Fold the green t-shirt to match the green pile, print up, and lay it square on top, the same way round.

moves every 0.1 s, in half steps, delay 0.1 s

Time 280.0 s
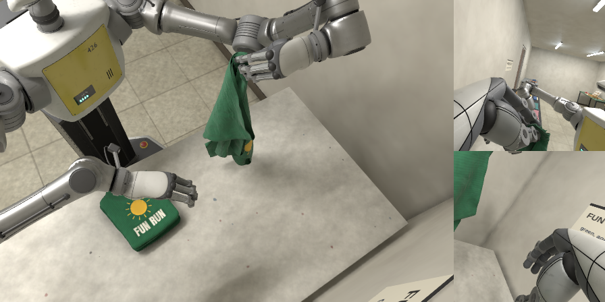C562 R473702320550586495586450491043t514521634i525580636m507580635r489581631e355663274 L509641377420554525548534581000t517458635i525443636m506446636r488448632e519677436

Lt506457476
Lt506457476
Lt506457476
Lt506457476
R497502506504500500500 Lt506457476
R497506512516504504500 Lt506457476
R494510517529508509500e506498499 Lt506457476
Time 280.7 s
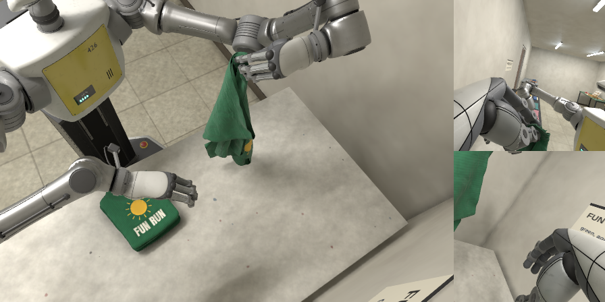C562 R473702320550587496586450490043t514521634i525580636m507580635r489581631e355663274 L509641377420554525548534581000t517458635i525443636m506446636r488448632e519677436

R491514525541510512500e510496501 Lt506457476
R488516533554514518500e512498501 Lt506457476
R486516541566520521500e510504499 Lt506457476
R485514545578528526500e514504500 Lt506457476
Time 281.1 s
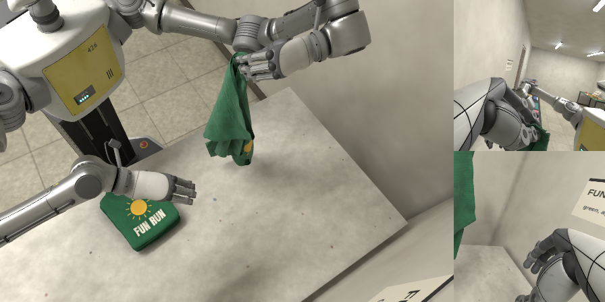C562 R471705326543589518588463471043t514521634i525580636m507580635r489581631e356663274 L509641377420554525548534581000t517458635i525443636m506446636r488448632e519677436

R489508549587534530500e516502500 Lt506457476
R491500549597542535500e514498500 Lt506457476
R495490546604548541500e514500500 Lt506457476
R502482540609554548500e518504500 Lt506457476
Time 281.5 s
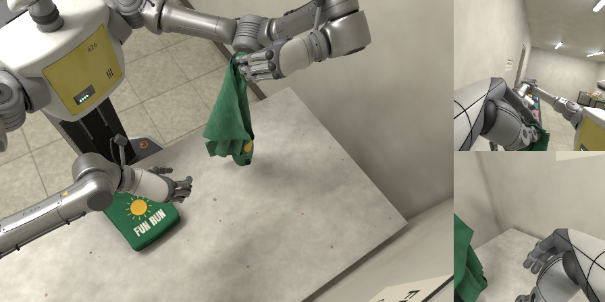C562 R468706337535572560580510441043t514521634i525580636m507580635r489581631e358662274 L509641377420554525548534581000t517458635i525443636m506446636r488448632e519677436

R511474531613562552500e520504500 Lt506457476
R518468522614570559500e520504500 Lt506457476
R525466509616572565500e520506500 Lt506457476
R533468495617576571500e522508500 Lt506457476
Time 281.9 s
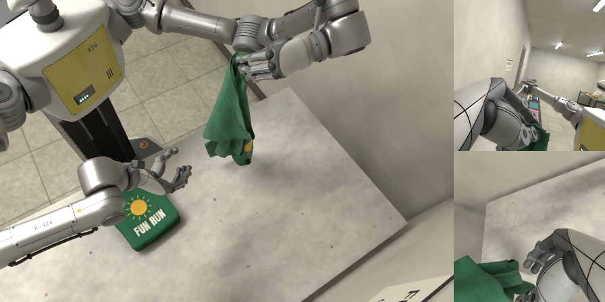C562 R471700344550527582536580452043t514521634i525580636m507580635r489581631e361662274 L509641377420554525548534581000t517458635i525443636m506446636r488448632e519677436

R538470482618578577500e520504500 Lt506457476
R541476472618580579500e522504502 Lt506457476
R542480462616578581500e516506500 Lt506457476
R541486456612574582500e516504500 Lt506457476
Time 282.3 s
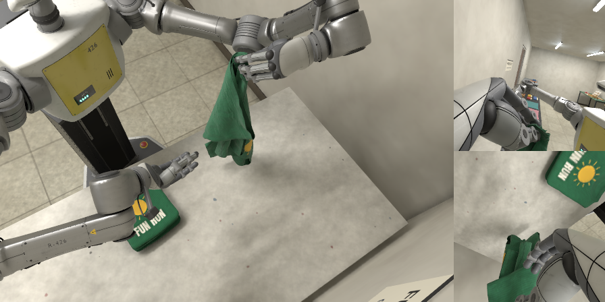C562 R480693340584503554477593529043t514521634i525580636m507580635r489581631e364662274 L509641377420554525548534581000t517458635i525443636m506446636r488448632e519677436

R540490450610570582500e522504502 Lt506457476
R538494448608568582500e520502502 Lt506457476
R536498448602562577500e520504502 Lt506457476
R532498449597556571500e520504502 Lt506457476
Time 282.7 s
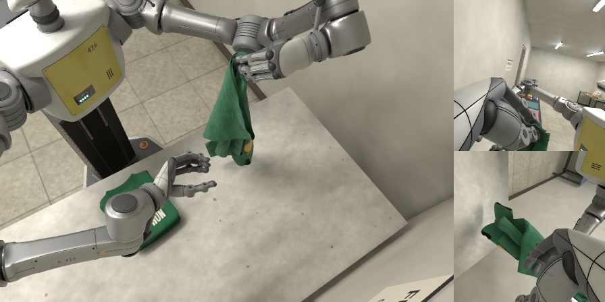C562 R490692328593532518474522594043t514521634i525580636m507580635r489581631e367661274 L509641377420554525548534581000t517458635i525443636m506446636r488448632e519677436

R530498449594552564500e518504502 Lt506457476
R525498450586548558500 Lt506457476
R523498452579542553500 Lt506457476
R521498456570536544500 Lt506457476
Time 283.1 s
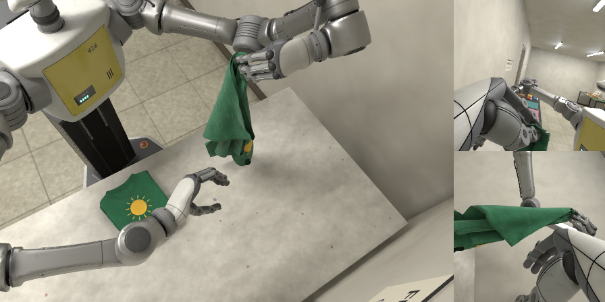C562 R496694317575563519517454587043t514521634i525580636m507580635r489581631e370661275 L509641377420554525548534581000t517458635i525443636m506446636r488448632e519677436

R518498462560530537500e512502501 Lt506457476
R513498469549526529500e510500501 Lt506457476
R511496477538520522500e510502501 Lt506457476
R506498485527514515500e508504501 Lt506457476
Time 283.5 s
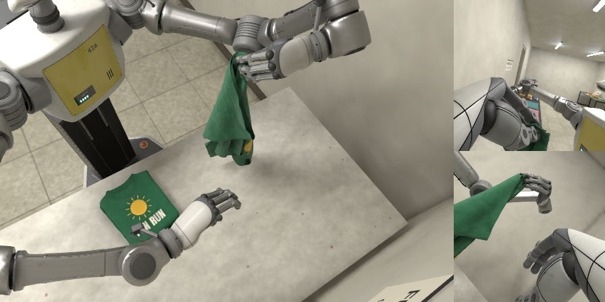C562 R499694308561571534551432553043t514521634i525580636m507580635r489581631e372661275 L509641377420554525548534581000t517458635i525443636m506446636r488448632e519677436

R501498490515508508500 Lt506457476
Lt506457476
R498498502 Lt506457476
Lt506457476
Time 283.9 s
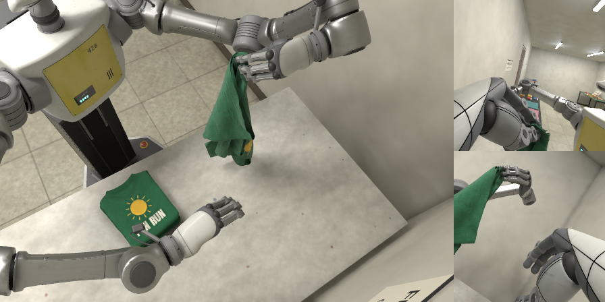C562 R500694306558571540559429539043t514521634i525580636m507580635r489581631e372661275 L509641377420554525548534581000t517458635i525443636m506446636r488449632e519677436

Lt506457476
Lt506457476
Lt506457476
R500498504 Lt506457476
R499498506 Lt506457476
Lt506457476
Lt506457476
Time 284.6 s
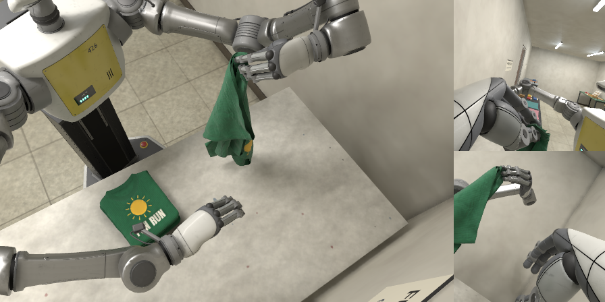C562 R500694306558571540559429540043t514521634i525580636m507580635r489581631e372661275 L509641377420554525548534581000t517458635i525443636m506446636r488448632e519677436

Lt506457476
Lt506457476
R501496506500500502500 Lt506457476
R505494511500498504500 Lt506457476
R512492519501494508500t500499500i500501500m500501500r500501500 Lt506457476
R517492526500492514500 Lt506457476
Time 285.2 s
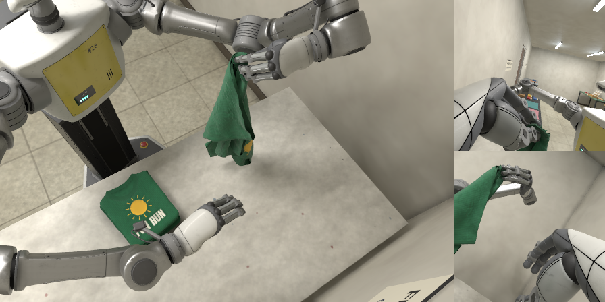C562 R501694307557572540559430540043t514521634i525580636m507580635r489581631e373660275 L509641377420554525548534581000t517458635i525443636m506446636r488448632e519677436

R524488535500490518500t500499500i500501500m500502500 Lt506457476
R528488539500488522500t500499500i500501500r500501500 L498498504t506457476
R530486543501486524500t500498500i500501500r500501500 Lt506457476
R530486543501488524500i500501500m500501500r500501500 Lt506457476
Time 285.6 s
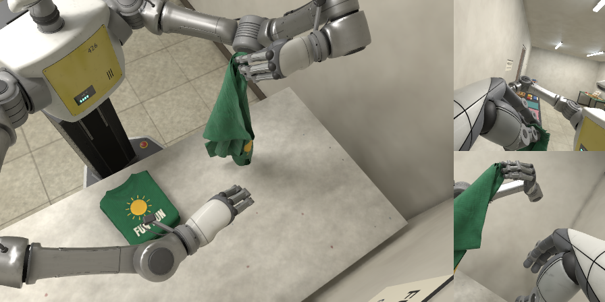C562 R505693313545578544565437544045t514520634i525581636m507582635r489582631e383652279 L509641377420554525549534580000t517458635i525443636m506446636r488448632e519677436

R530488543499488524500t500498500i500502500m500501500r500502500 Lt506457476
R528488543499486524500 Lt506457476
R528488541500486522500i500502500m500502500r500502500 Lt506457476
R526490541500488522500t500499500 Lt506457476
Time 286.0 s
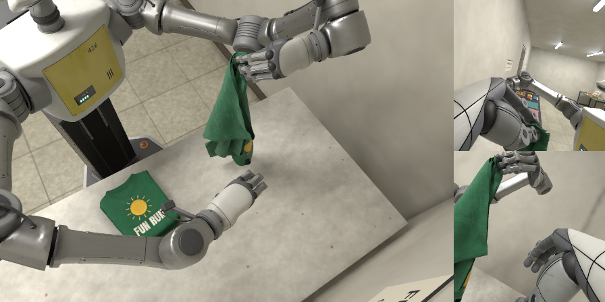C562 R511691322526584548570449550048t513518634i525583636m507583635r489584631e397642287 L509641377420554525549534580000t517458635i525443636m506446636r488448632e519677436

R526492543501488524500t500498500i500501500r500501500 Lt506457476
R526492543501488524500i500501500r500501500 Lt506457476
R526494543502488522500t500498500i500501500m500501500r500501500e580500559 Lt506457476
R526496543500488522500i500501500r500501500e578512559 Lt506457476
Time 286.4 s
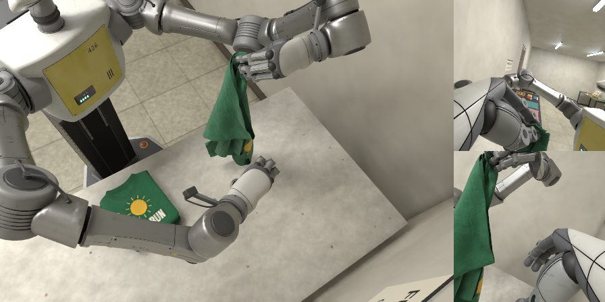C562 R516689330507586550573461556051t513517634i525584636m507585635r489585631e411639297 L509641378420554525549534580000t517458635i525443636m506446636r488448632e519677436

R523496545499488524500t500499500i500502500m500502500r500502500e575530554 Lt506457476
R519498544499490526500e567544549 Lt506457476
R515498544499492526500t500499500e563548549 Lt506457476
R513498546499494526500e559548553 Lt506457476
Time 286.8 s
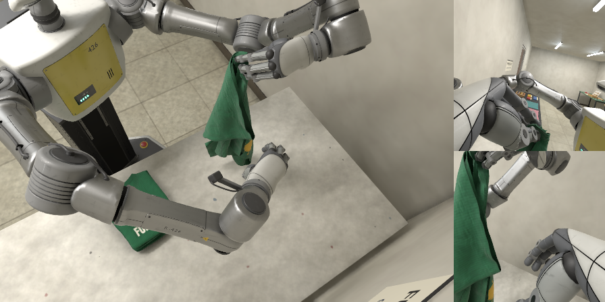C562 R521689339488586550573474563054t513516634i525586636m507586635r489587631e425642307 L509641378420554525549534580000t517458635i525443636m506446636r488448632e519677437

R509498547499494526500t500498500i500501500m500501500r500501500e558550557 Lt506457476
R507498551499494526500e560554563 Lt506457476
R503498549499494524500i500501500m500501500r500501500e558562563 Lt506457476
R501500544500494522500i500501500r500501500e557572569 Lt506457476
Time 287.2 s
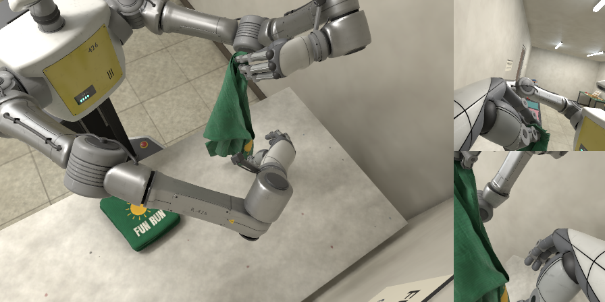C562 R523688349469582549574489566057t513514634i525587636m507587635r489588631e436649318 L509641378420554525549534580000t517458635i525443636m506446636r488448632e519677437

R499504532500496518500e549572566 Lt506457476
R495502526501496512500e542564561 Lt506457476
R490498519499496506500e526548541 Lt506457476
R486496515500498502500e512528517 L494498499t506457476
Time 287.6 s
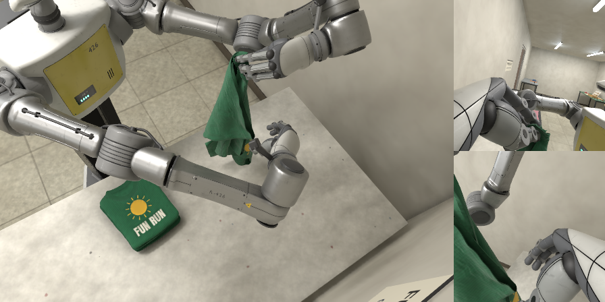C562 R525689356457577547573499569058t513514634i525588636m507588635r489589631e445660330 L510641378420554525549534580000t517458635i525443636m506446636r488448632e519677436

Lt506457476
Lt506457476
Lt506457476
Lt506457476
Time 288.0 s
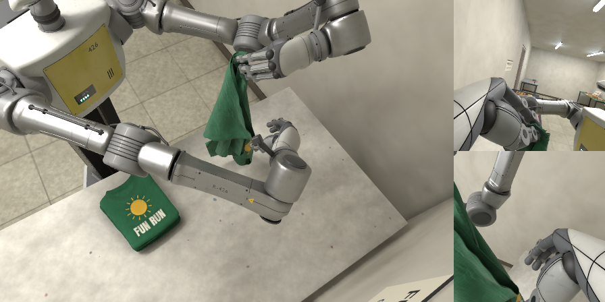C562 R525688357456576547572500569058t513514634i525588636m507588635r489589631e447663333 L509641378420554525548534580000t517458635i525443636m506446636r488449632e519677437

Lt506457476
Lt506457476
Lt506457476
Lt506457476
Lt506457476
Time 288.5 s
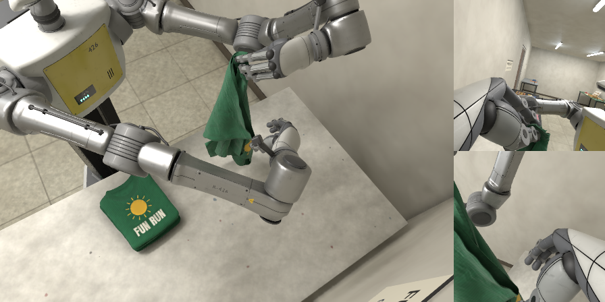C562 R525688357456576547572500569058t513514634i525588636m507588635r489589631e447663333 L509641378420554525548534580000t517458635i525443636m506446636r488448632e519677437

Lt506457476
Lt506457476
Lt506457476
R485504504 Lt506457476
R483508508e496496485 Lt506457476
R483512512e488486477 Lt506457476
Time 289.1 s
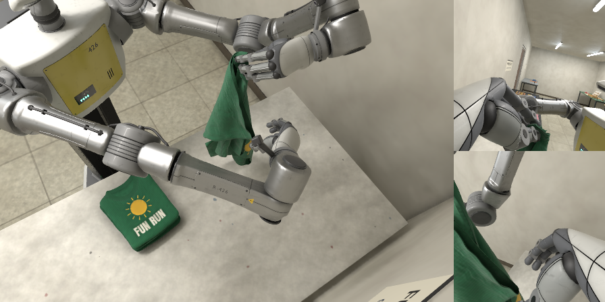C562 R525689357455576547572500569058t513514634i525588636m507588635r489589631e446663333 L509641378420554525548534580000t517458635i525443636m506446636r488448632e519677437

R480512514e485478472 Lt506457476
R480518518e486480476 Lt506457476
R480520520 Lt506457476
R482524520 Lt506457476
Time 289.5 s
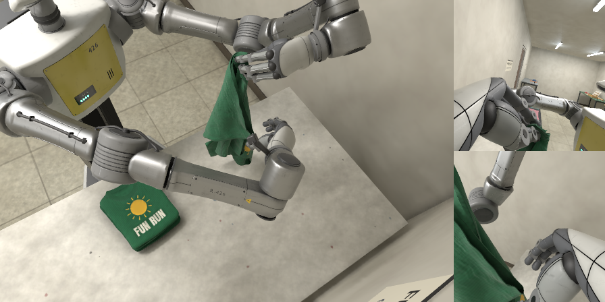C562 R523693360455576547572500569058t513514634i525588636m507588635r489589631e443656326 L509641378420554525548534580000t517458635i525443636m506446636r488448632e519677436

R484524520 Lt506457476
R484524518 Lt506457476
R486522519 Lt506457476
R486520517 Lt506457476
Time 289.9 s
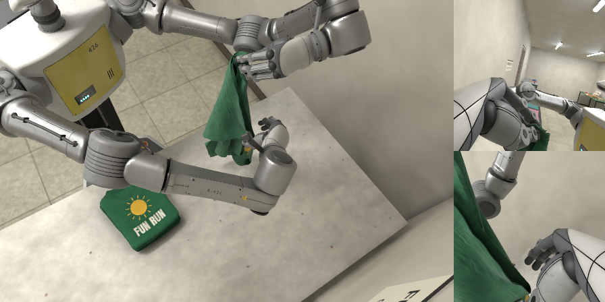C562 R520698365455576547572500569058t513514634i525588636m507588635r489589631e440653323 L509641378420554525548534580000t517458635i525443636m506446636r488448632e519677437

R486518515 Lt506457476
R489512511 Lt506457476
R491508507 Lt506457476
R494504503 Lt506457476
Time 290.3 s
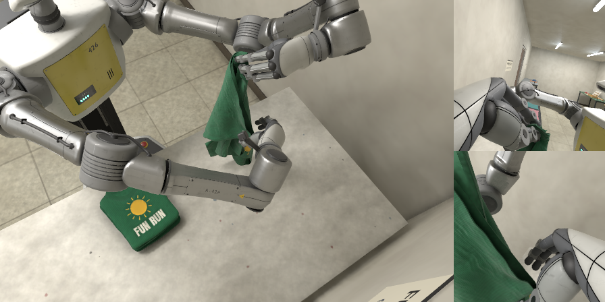C562 R519702367456576547572500569058t513514634i525588636m507588635r489589631e439652321 L509641378420554525548534580000t517458635i525443636m506446636r488449632e519677437

Lt506457476
Lt506457476
Lt506457476
Lt506457476
Lt506457476
R492498499 Lt506457476
R492498497 Lt506457476
Lt506457476
